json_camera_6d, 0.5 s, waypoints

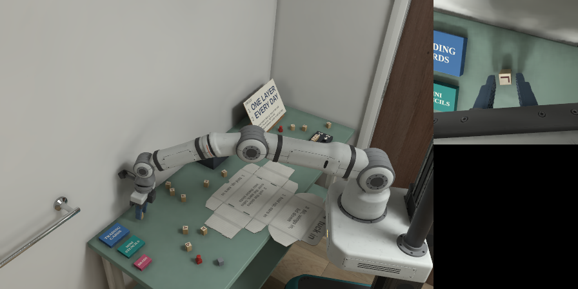R -280 253 1504, -17 82 55, 30 -49 82, 31. Base. Camera 1123, 1 -81 -59
{"arm": {"position": [-0.280, 0.253, 1.504], "rotation": [-0.939, -0.302, 0.162, 0.299, -0.491, 0.818], "gripper": 0.031}, "base": [0.000, 0.000, 0.000]}

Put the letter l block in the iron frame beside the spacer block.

{"arm": {"position": [-0.280, 0.253, 1.504], "rotation": [-0.939, -0.302, 0.162, 0.299, -0.491, 0.818], "gripper": 0.000}, "base": [0.000, 0.000, 0.000]}
